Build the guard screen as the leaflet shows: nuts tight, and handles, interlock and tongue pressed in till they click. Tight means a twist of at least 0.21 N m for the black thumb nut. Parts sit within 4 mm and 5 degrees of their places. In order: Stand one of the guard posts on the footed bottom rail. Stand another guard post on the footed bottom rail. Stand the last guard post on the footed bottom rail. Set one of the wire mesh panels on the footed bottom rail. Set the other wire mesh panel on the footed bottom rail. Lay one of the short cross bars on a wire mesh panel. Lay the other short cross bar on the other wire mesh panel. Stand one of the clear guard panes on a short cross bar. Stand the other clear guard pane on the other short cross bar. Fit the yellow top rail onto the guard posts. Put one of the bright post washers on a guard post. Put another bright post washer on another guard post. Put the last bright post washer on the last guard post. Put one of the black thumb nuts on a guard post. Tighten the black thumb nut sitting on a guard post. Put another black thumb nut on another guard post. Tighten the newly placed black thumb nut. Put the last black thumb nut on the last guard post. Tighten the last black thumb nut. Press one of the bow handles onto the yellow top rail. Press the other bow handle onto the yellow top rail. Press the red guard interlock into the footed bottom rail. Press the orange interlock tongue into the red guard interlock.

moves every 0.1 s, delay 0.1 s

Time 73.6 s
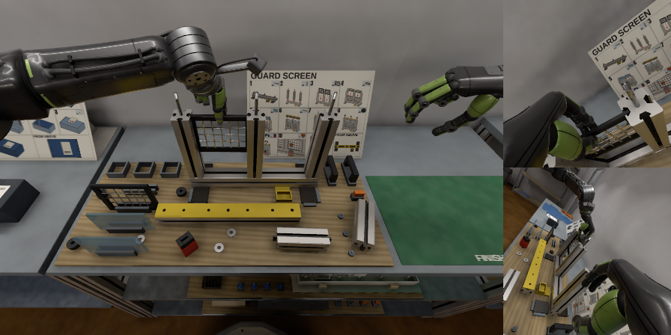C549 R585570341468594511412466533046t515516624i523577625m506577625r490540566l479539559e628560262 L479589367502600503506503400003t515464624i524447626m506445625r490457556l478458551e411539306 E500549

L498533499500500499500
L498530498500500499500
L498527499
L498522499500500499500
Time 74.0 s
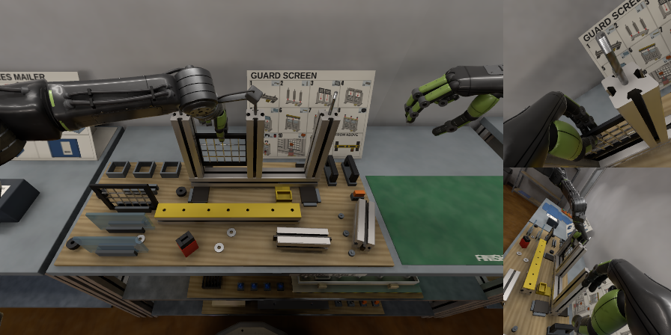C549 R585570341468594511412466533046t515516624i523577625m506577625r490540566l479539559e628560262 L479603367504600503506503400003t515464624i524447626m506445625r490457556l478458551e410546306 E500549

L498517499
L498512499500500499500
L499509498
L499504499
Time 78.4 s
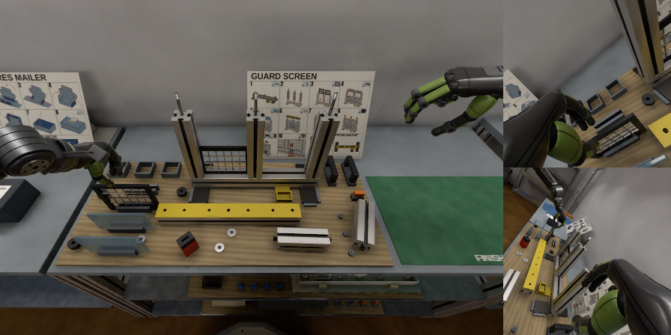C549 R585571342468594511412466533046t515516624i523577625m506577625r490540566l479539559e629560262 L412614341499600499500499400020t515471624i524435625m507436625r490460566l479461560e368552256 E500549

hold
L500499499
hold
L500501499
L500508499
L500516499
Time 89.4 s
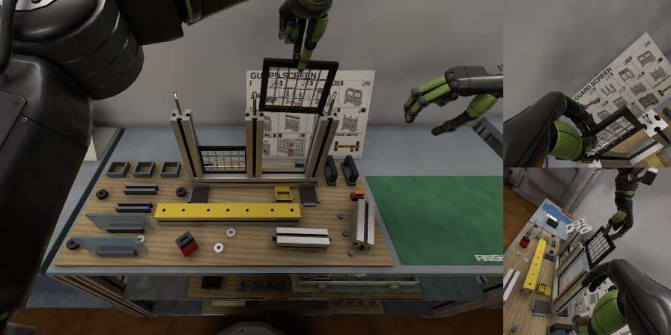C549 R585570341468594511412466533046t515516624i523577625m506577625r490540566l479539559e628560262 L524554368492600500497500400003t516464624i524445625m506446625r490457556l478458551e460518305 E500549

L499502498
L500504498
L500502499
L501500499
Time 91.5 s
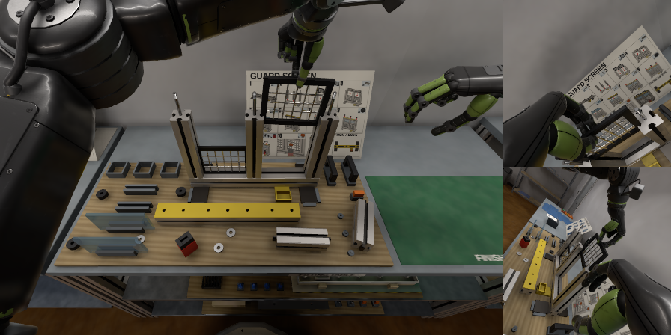C549 R584571341468594511412466533046t515516624i523577625m506577625r490540566l479539559e628560262 L525564368494600500496499400003t516464624i524445625m506446625r490457556l478458551e458522307 E500549

L497534498500500499500
L498533498
L498533498500500499500
L498533498500500499500e496527506
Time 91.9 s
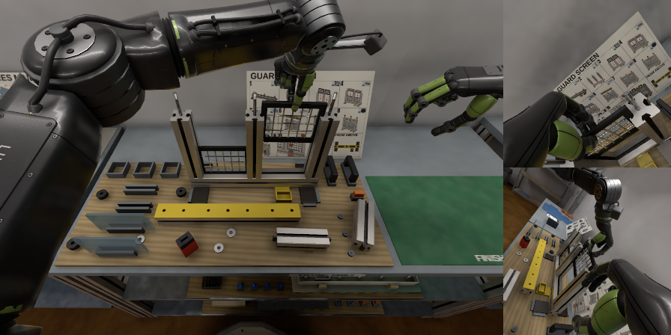C549 R585571341468594511412466533046t515516624i523577625m506577625r490540566l479539559e628560262 L524579368495600499496499400003t516464624i524445625m506446625r490457556l478458551e455531311 E500549

L498534499500500499500
L498534499500500499500
L498533499e498528503
L497533498500500499500e499529503
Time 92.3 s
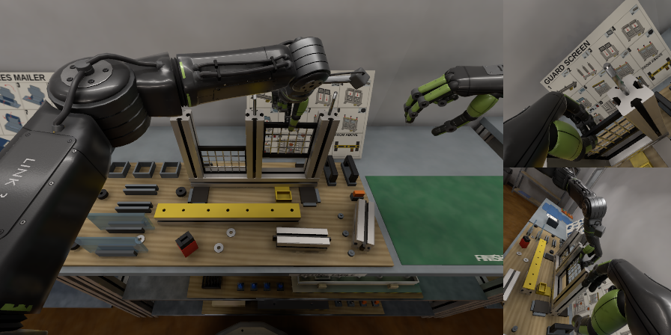C549 R585570341468594511412466533046t515516624i523577625m506577625r490540566l479539559e628560262 L524596368497600499495499400003t516464624i524445625m506446625r490457556l478458551e452545314 E500549

L497531498
L498527499500500499500
L499521499e500520499
L498516499e501521499
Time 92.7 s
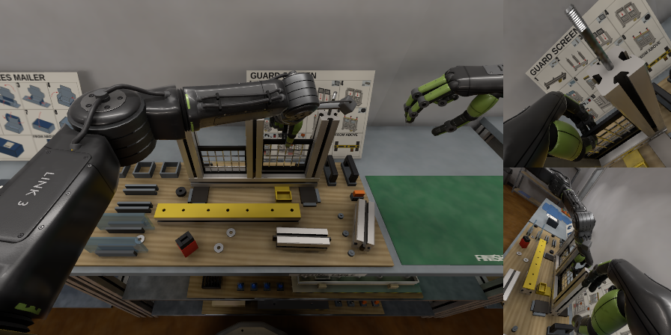C549 R585570341468594511412466533046t515516624i523577625m506577625r490540566l479539559e628560262 L523609367498600499495499400003t516464624i524445625m506446625r490457556l478458551e451554314 E500549

L498512499
L498509499
hold
hold
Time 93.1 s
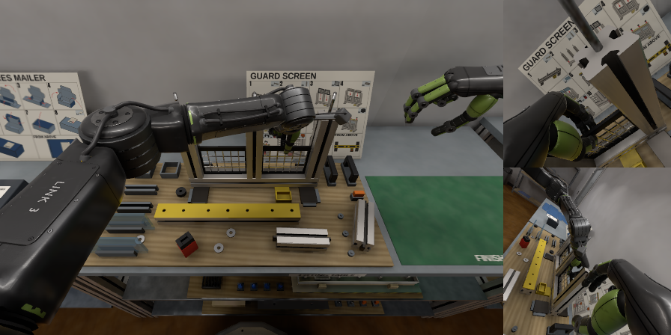C549 R585571341468594511412466533046t515516624i523577625m506577625r490540566l479539559e628560262 L523613367498600499495499400003t516464624i524445625m506446624r490457556l478458551e451558314 E500549

L499501498500500499500
hold
hold
R488508497499506499500t500494500i500506500m500506500 Lt500491497i499503499m500504498
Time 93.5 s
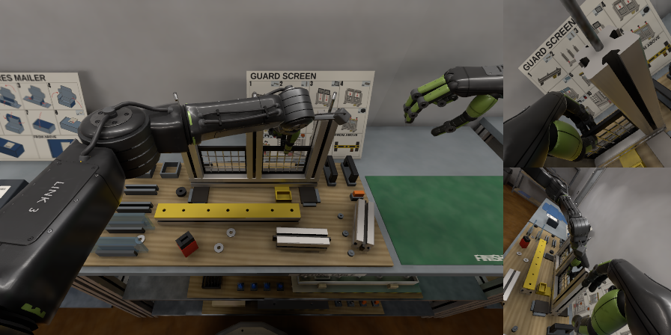C549 R585571341468594511412466533046t515516624i523577625m506577625r490540566l479539559e628560262 L523613367499600499495499400003t516464624i524445625m506446624r490457556l478458551e451558314 E500549

R478518494497512498500 Lt500497499i500501499m500502499
R473524492496515498500 Lt500501500i500499500m500499500
R471526493496516498500 Lt500503500i500497500m500497500
R470527493496516497500 Lt500505500i500495500m500495500
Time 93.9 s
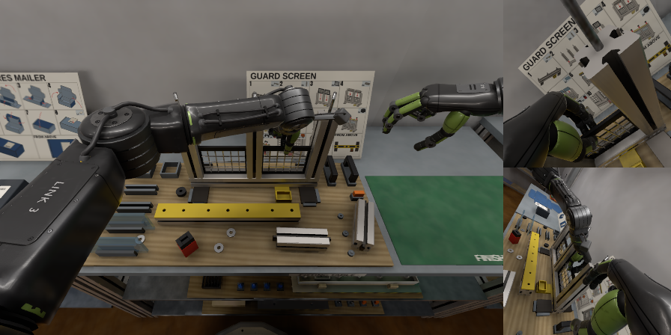C549 R574581339474596512420471552057t515511624i524583625m506583625r490540566l479539559e630559254 L523614367499600499495499400007t515466624i524444625m506444625r490457556l478458551e451558314 E500549

R470527493496517497500 L499497499t500502500i500497500r500501502l500501501
R471526493497517497500 L499483499t500508500i500491500m500490500r500500503
R471526493497516498500 L499467499t500512500i500485500m500485500r500502506l501502505
R470527493496516498500 L501456497m500487500r500501504
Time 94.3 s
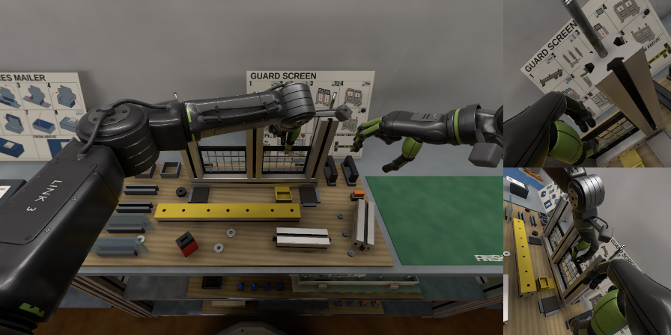C549 R564591337480597512432478570057t515511624i523583625m506583625r490540566l479539559e631559252 L523609367499600499495499400020t515472624i524437625m507436624r490457558l478459552e451557314 E500549

R471528494496516498500 L503451494m500492501r500500503l500501503
R473529495496517497500 L502450487r500500502l500500502e502472499
R474530494496517497500 L497453479r500500502e497471499
R475529491497517497500 L488460470r500500502l500500502
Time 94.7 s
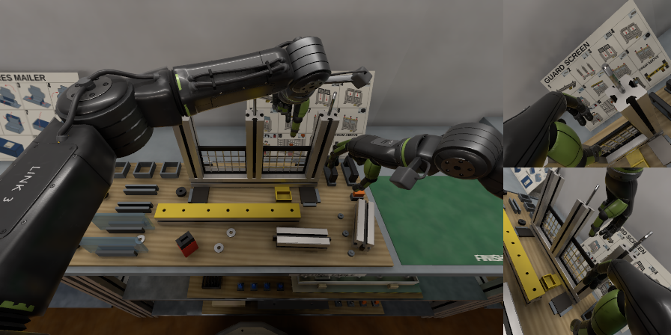C549 R553605335487599510450485585057t515511624i523583625m506583625r490540566l479539559e629564258 L524589364499600499495499400040t515480624i524426625m507426625r490458563l478461556e451547314 E500549

R475528487497517497500 L480467464501502500500r500500502
R476526482496517497500 L471475463502508499500l500500502
R477523478496517497500 L464481465503513498500r500501501
R477522476496517497500 L458485469503516497500
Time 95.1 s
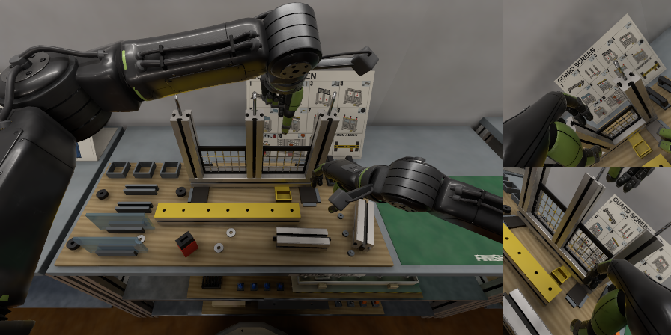C549 R542618327494600506475493597057t515511624i523583625m506583625r490540566l479539559e620579269 L513575348501600503485503401040t515481624i524426625m507425625r490459565l478461559e433539313 E500549

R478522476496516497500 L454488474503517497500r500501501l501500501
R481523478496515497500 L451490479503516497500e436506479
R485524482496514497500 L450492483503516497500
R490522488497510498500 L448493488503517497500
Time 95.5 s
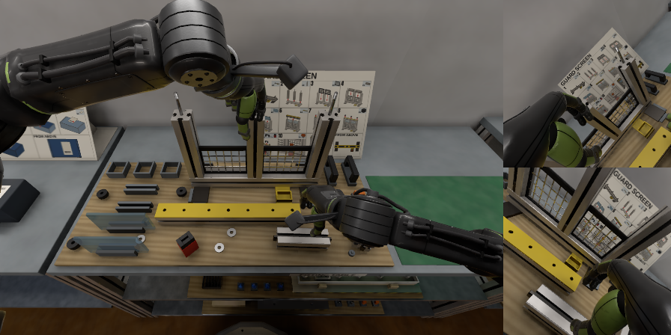C549 R535627319498600502495498600057t515511624i523583625m506583625r490540566l479539559e612589274 L496571340506600507465509407040t515481624i524426625m507425625r490460566l479461560e414541307 E500549

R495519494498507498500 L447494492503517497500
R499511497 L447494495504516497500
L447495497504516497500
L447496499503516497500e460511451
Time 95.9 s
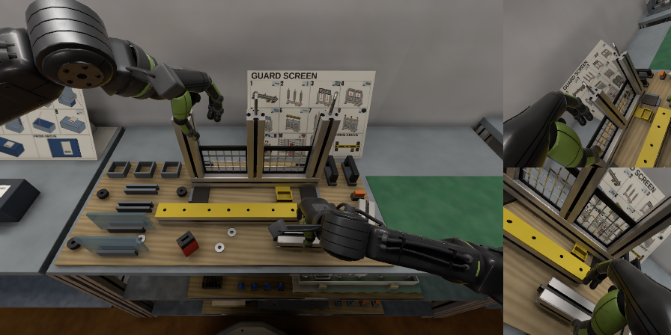C549 R533634316500600500504500600057t515511624i523583625m506583625r490540566l479539559e607596275 L471568337513598511442517421040t515481624i524426625m507425625r490460566l479461560e384549285 E500549

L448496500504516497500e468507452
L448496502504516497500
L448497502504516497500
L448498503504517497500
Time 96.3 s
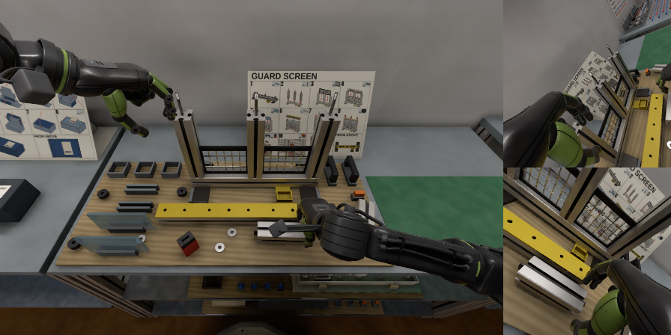C549 R533634317500600500504500600057t515511624i523583625m506583625r490540566l479539559e607596275 L449567338521597513426524437040t515481624i524426625m507425625r490460566l479461560e372552267 E500549

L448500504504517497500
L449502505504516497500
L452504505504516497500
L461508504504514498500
